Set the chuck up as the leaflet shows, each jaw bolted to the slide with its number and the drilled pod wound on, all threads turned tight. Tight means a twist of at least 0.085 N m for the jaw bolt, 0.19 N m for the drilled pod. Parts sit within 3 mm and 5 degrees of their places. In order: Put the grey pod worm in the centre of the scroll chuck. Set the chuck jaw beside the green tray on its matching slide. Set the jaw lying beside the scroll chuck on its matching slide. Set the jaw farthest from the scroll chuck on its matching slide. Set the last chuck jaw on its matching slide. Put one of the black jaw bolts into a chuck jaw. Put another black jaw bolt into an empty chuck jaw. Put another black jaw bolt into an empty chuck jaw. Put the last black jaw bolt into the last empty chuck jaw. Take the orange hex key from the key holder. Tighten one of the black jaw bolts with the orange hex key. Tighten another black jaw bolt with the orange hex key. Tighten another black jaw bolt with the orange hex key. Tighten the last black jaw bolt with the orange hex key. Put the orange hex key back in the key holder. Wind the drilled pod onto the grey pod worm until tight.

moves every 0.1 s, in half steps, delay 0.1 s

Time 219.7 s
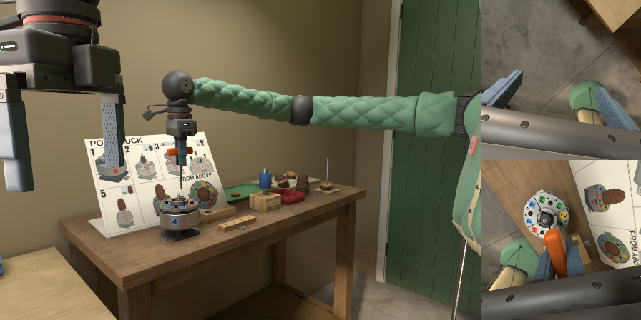C509 R455538481500600500451500587015e555499557 L455514334500600500530500595110e562439267

R504520502
R502512500
R502508500500504500500
R504504500500510500500
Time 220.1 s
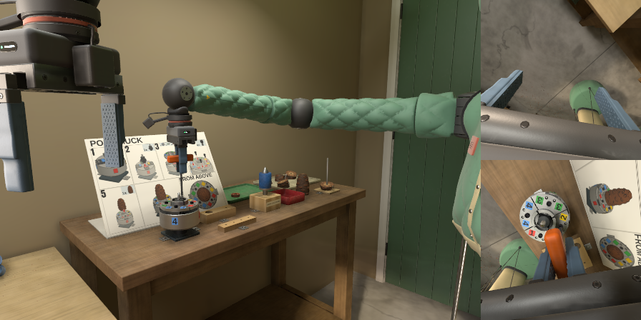C509 R455542482500600500451500587015e556502558 L455514334500600500530500595110e562439267

R504500502500522500500
R504498502500532500500
R504498500500538500500
R504498500500538500500
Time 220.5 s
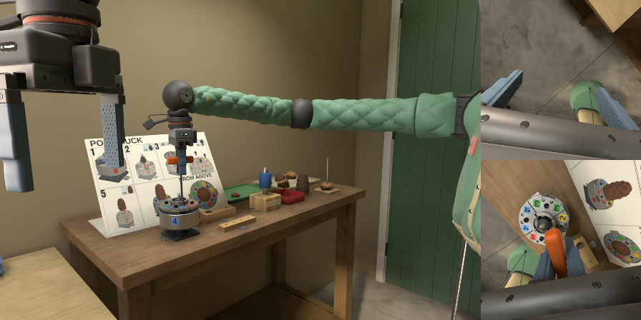C509 R455543481500600500464500593015e556502558 L455515334500600500530500595110e562439267

R504498500500538500500
R502498500500538500500
R502498500500538500500
R502498500498540500500
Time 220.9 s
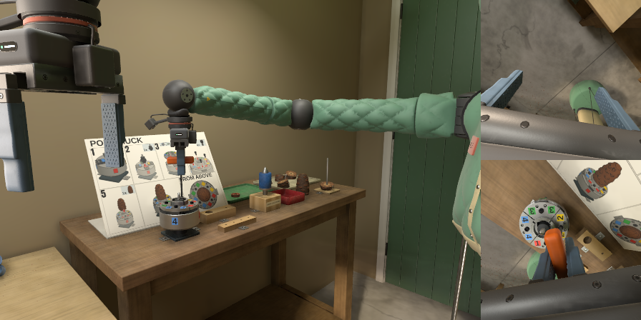C509 R455543481500600500491500600015e555502558 L455514334500600500530500595110e562439267

R504498502498540500500
R504498502498538500500
R504498500500538500500
R502498500500538500500
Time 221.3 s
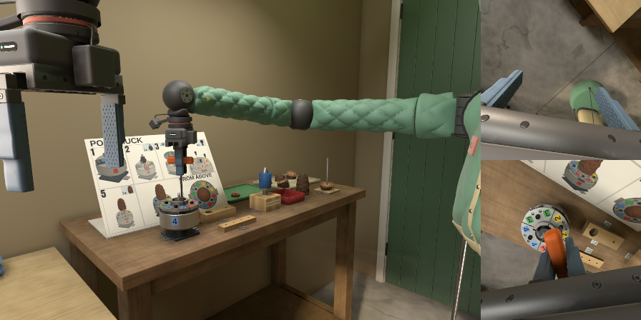C509 R455543481500600500519500598015e556503558 L455515334500600500530500595110e562439267

R502496500500538500500
R502496500500540500500
R502498500500538500500
R504498502498536500500
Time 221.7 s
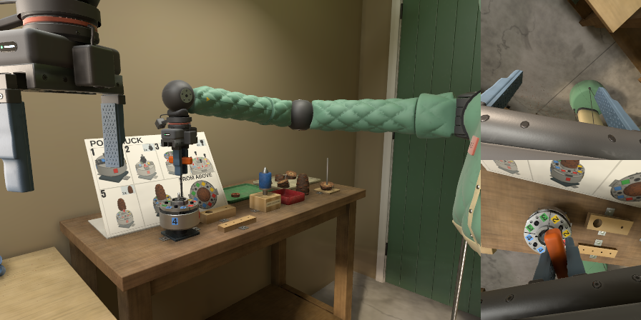C509 R454543481500600501549500587015e555503557 L455515334500600500530500595110e562439267

R504498502498526500500
hold
hold
R502498500500544500500
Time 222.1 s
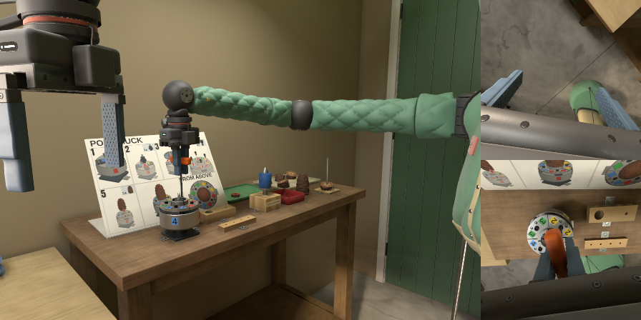C509 R454543481500600500561500579015e555503558 L455514334500600500530500595110e562439267

R502496500500590500500
R502496500500610500500
R500496500500614500500
R500496502498612500500
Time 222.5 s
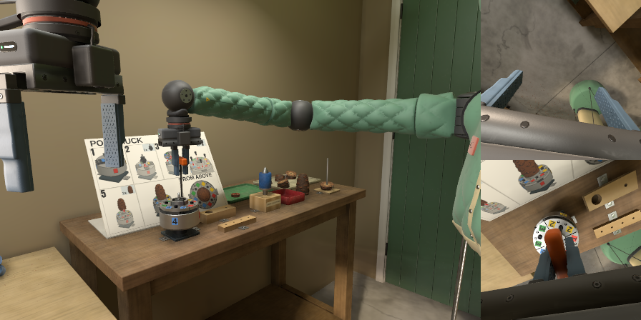C509 R454544481500600500592500540015e555503557 L455515334500600500530500595110e562439267

R502496502498614500500
R502496502498614502500
R502496502500614500500
R502496502500612500500
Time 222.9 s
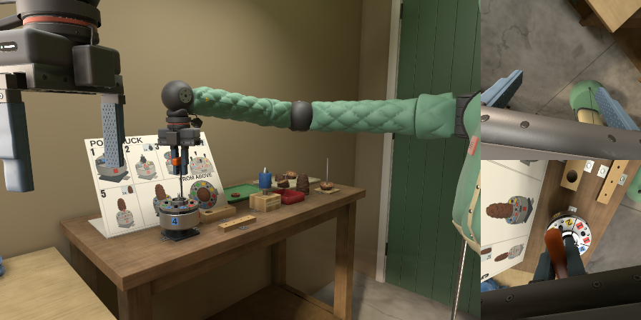C509 R454544481500600500592500462015e555504557 L455514335500600500530500595110e563439267

R502496502500612500500
R502496502500616500500
R502496504500612500500
R502496504500614500500
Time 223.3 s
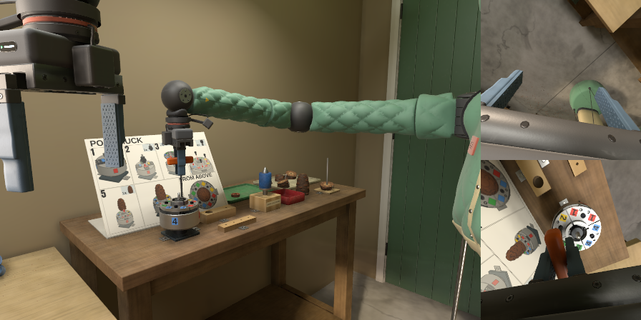C509 R454544481500600500537500407015e555505557 L455515334500600500530500595110e563439267

R504496504498614500500
R504496502500612500500
R504496502500614500500
R504496502500614500500
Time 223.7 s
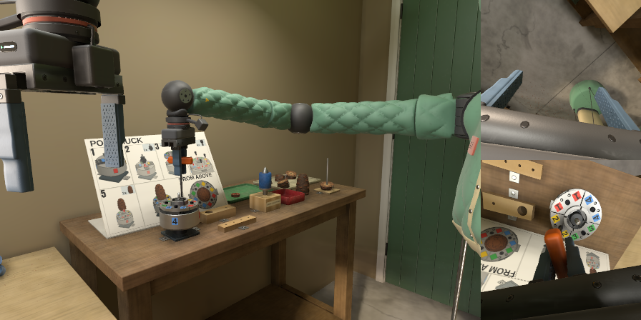C509 R454544481500600500449500414015e555506557 L455514334500600500530500595110e563439267

R504496502498612500500
R506496502498612500500
R506496502500612500500
R504494500500606500500
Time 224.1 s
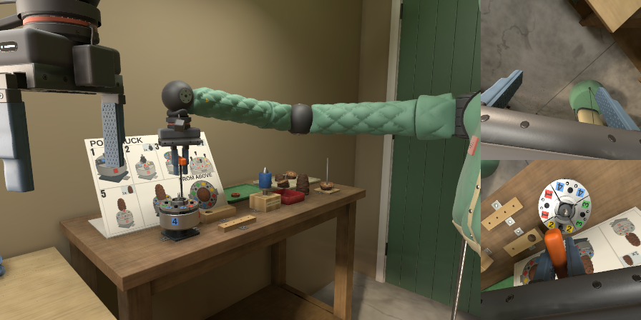C509 R454544482500600500405500467015e555507557 L455514334500600500530500595110e563439267

R504490500500566498500
R504484500498514500500e489486487
R502484502498456500500e494464492
R502490504500412500500e493468490 Le481494515
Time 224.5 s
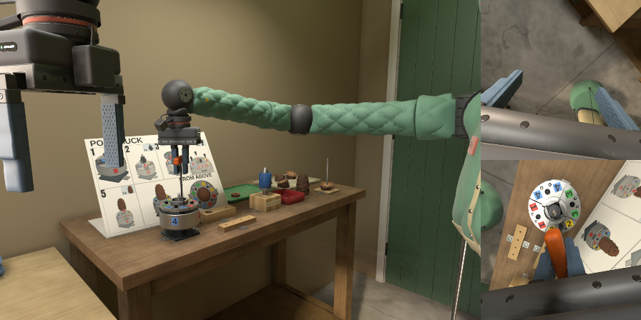C509 R454543481500600500401500514015e555506557 L455515334500600500530500595110e563440267

R502496502500390500500e491490486
R502500500500388500500
R500496500500386500500
R500496500500386500500
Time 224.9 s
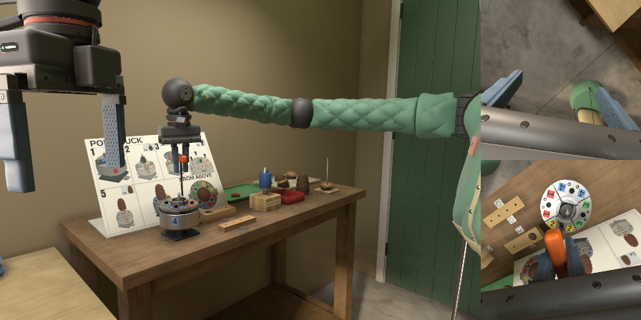C509 R454542482500600500415500447015e555502557 L455515334500600500530500595110e563439267

R502496500498388500500
R502496500498384502500
R502496500500384502500
R504496500500388500500
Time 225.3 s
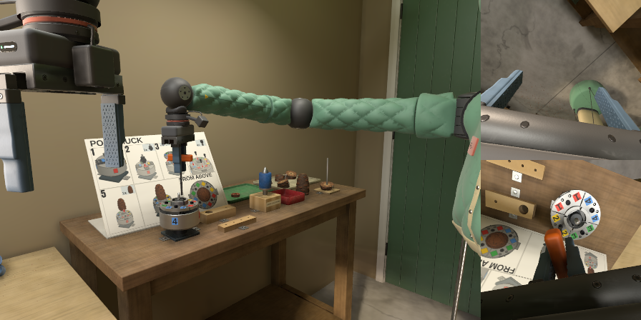C509 R454542481500600500490500401015e555502557 L455514334500600500530500595110e563439267

R504496498500386500500
R504498500500386500500
R504498500500386500500
R504496500500384500500
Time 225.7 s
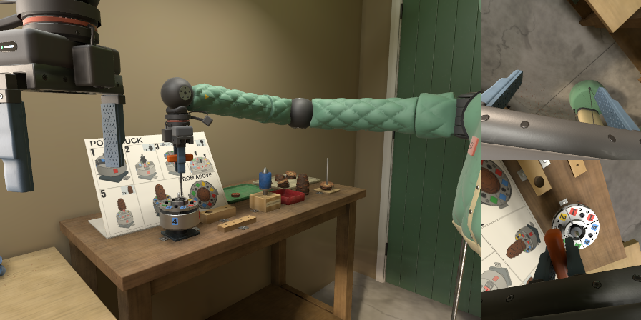C509 R454542481500600500565500424015e555501557 L455515334500600500530500595110e563439267

R504496500500386500500
R504496502500386500500
R504496502500386500500
R504496502500386500500
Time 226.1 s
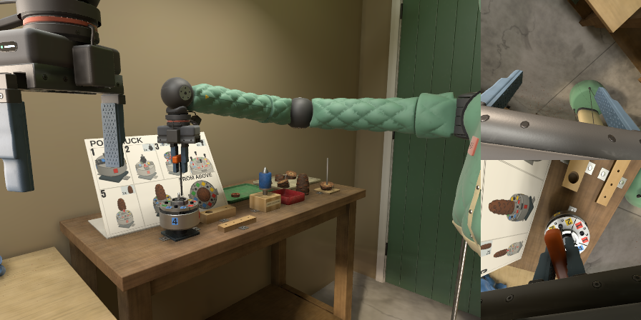C509 R454542481500600500600500496015e555501557 L455514334500600500530500595110e563439267

R506496502500386500500
R506496502500386500500
R504496502500386500500
R504496502500386500500
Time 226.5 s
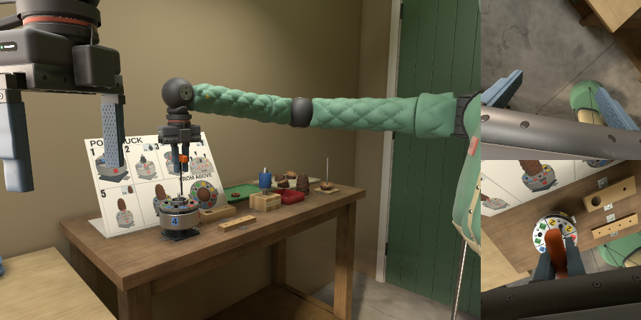C509 R454542481500600500579500562015e555501557 L455515334500600500530500595110e563439267

R504498504500384500500
R504498504500386500500
R502496504500384500500
R502496502500384500500
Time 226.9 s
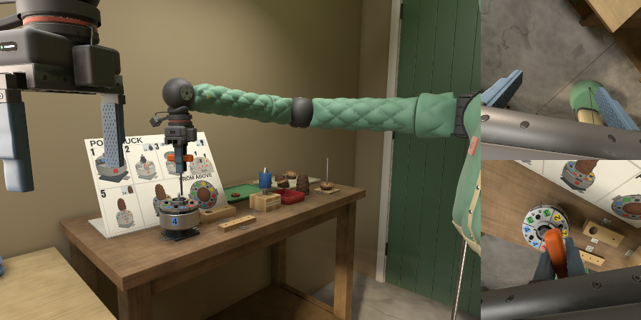C509 R455542481500600500509500600015e556501558 L455515334500600500530500595110e563439267

R502502502500426500500
R504510500500484500500
R504510502500514500500
hold
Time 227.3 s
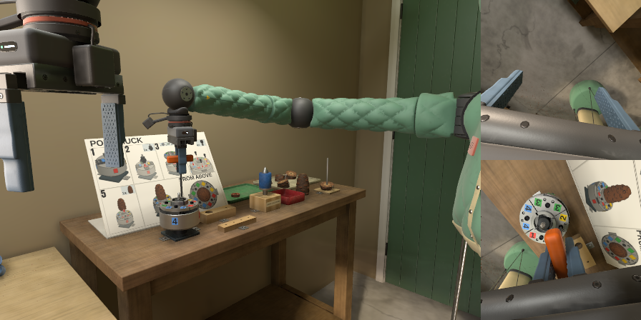C509 R454543481500600500459500591015e556501558 L455514334500600500530500595110e563439267

hold
hold
R502496500500548500500
R502496500500594500500
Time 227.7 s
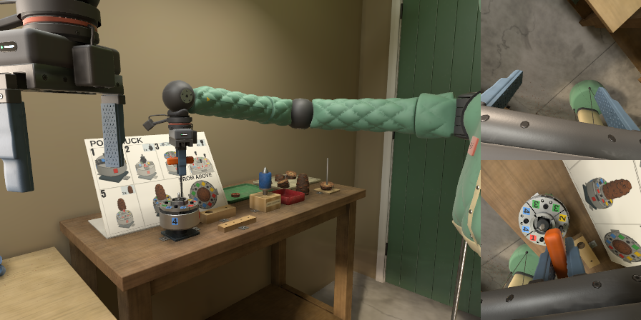C509 R455544481500600500466500594015e556502558 L455515334500600500530500595110e563439267

R502496500500616500500
R502496500500618502500
R502496500500616502500e491500486
R502496500500618502500
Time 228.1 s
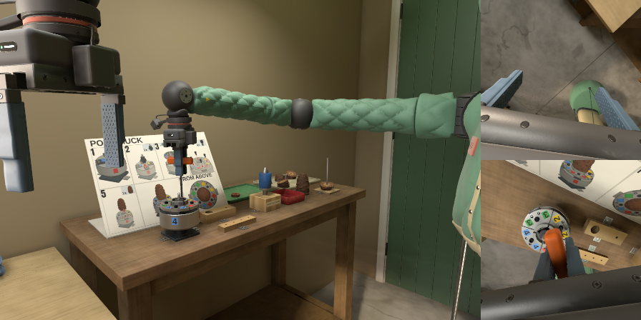C509 R454544481500600500535500594015e555502558 L455515334500600500530500595110e563439267

R502496500500620500500
R502496500500616500500
R500496500500616500500
R502496502498616500500
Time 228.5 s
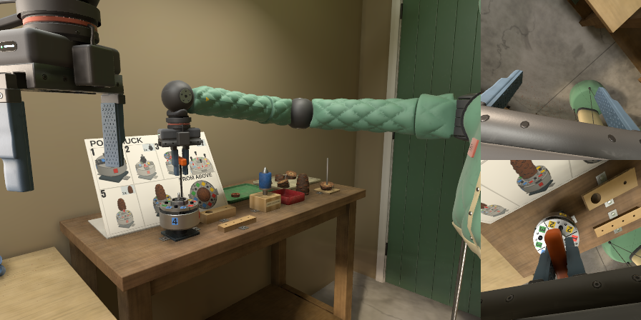C509 R454544481500600501593500536015e555501557 L455514334500600500530500595110e563440267

R502496502498616502500
R502496502500618502500
R500496502500618500500
R500496502500616500500
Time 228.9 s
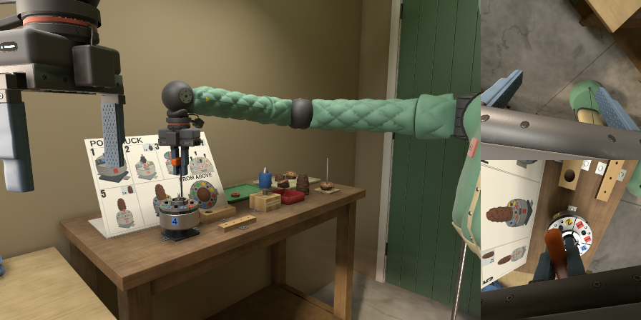C509 R454544481500600500590500456015e555502557 L455514334500600500530500595110e563440267

R502496502500618500500
R502496502500616502500
R502496504500616502500
R502496504498618500500
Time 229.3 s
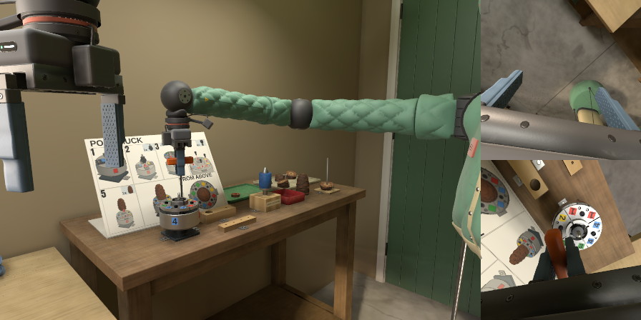C509 R454544481500600501528501404015e555502557 L455515334500600500530500595110e563440267

R504496504498616500500
R504496502500618500500
R504496502500618500500
R504496502500618500500
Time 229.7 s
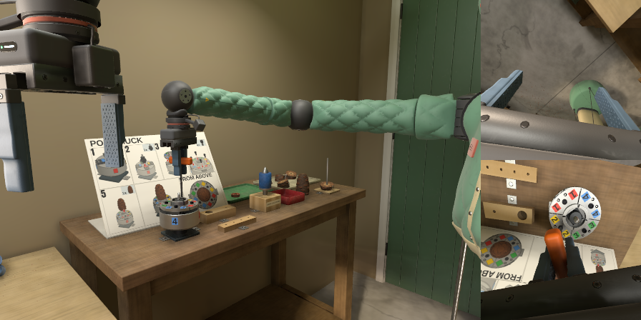C509 R454544482500600500447500415015e555503558 L455515334500600500530500595110e563440267

R504496502500618500500
R504496502500616500500
R506496502500614500500
R504490500500580500500
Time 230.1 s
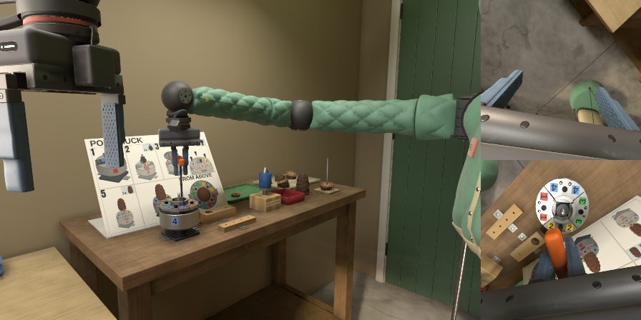C509 R454544482500600500402500481015e555503557 L455514334500600500530500595110e563440267

R504484500500528500500
R502484500500466500500
R502492502498418500500
R502496502500392500500
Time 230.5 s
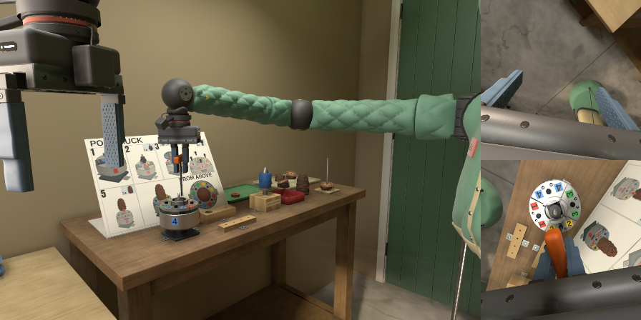C509 R454542482500600500400500506015e555503557 L455514334500600500530500595110e563440267

R500496502500386502500
R500496500500386502500
R502496500500386500500
R502496500500386500500
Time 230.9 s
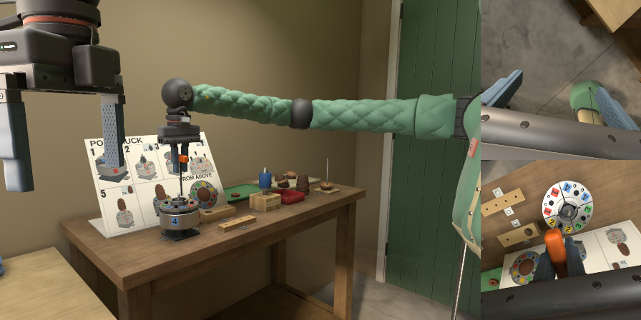C509 R454542482500600500425500434015e555502557 L455515334500600500530500595110e563440267

R502496500500386500500
R502496500500386500500
R504496500500386500500
R504496500500386500500
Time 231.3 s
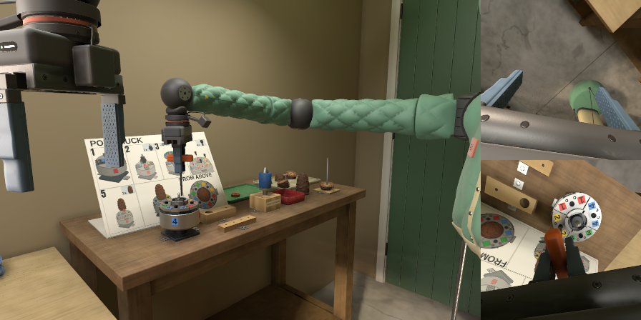C509 R454542481500600500496500400015e555502557 L455515334500600500530500595110e563440267

R504498500500386500500
R504496500498386500500
R504496500498386500500
R504496502500382500500
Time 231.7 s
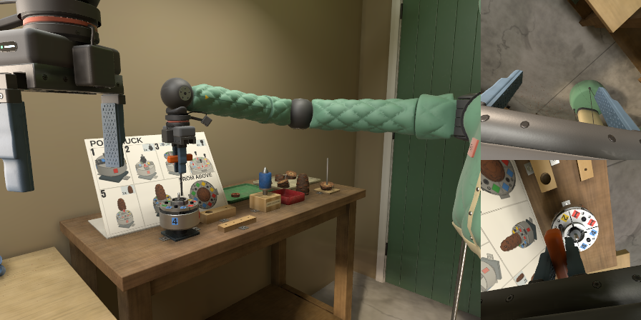C509 R454542481500600500569500428015e555502557 L455515334500600500530500595110e563440267

R504498500500384500500
R504496500500388500500
R504496502500386500500
R506496502500386500500
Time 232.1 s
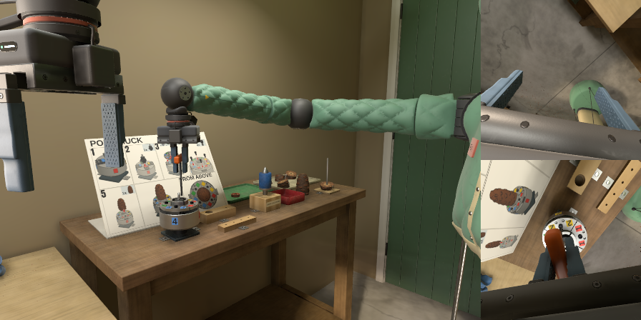C509 R454542481500600500600500502015e555502557 L455515334500600500530500595110e563440267

R506496502500388500500
R504496502500384500500
R504496504500384500500e493498490
R504498504500384500500 Le479496511
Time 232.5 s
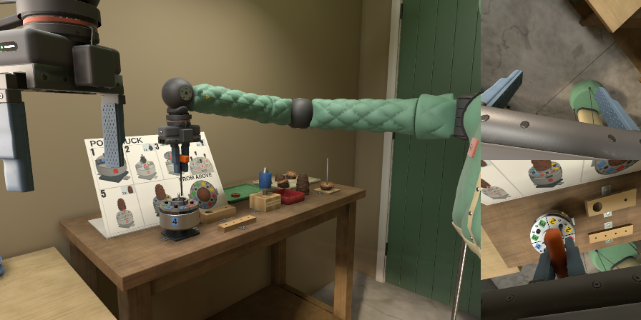C509 R454542481500600500559500580015e555501557 L455515334500600500530500595110e563439267

R504496504498386500500
R504502502500386500500
R502494502500386500500
R502500502500412500500
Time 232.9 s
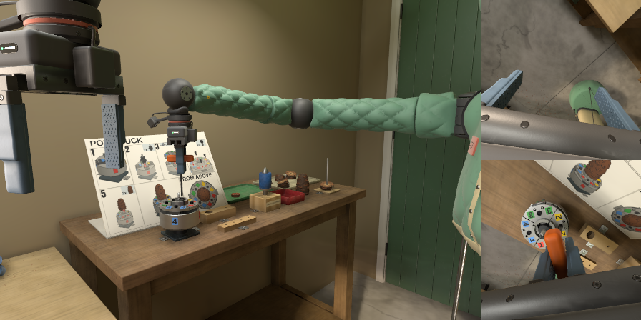C509 R455542481500600500493500600015e556501558 L455515334500600500530500595110e562440267

R502508502500470500500
R504510502500510500500
hold
hold
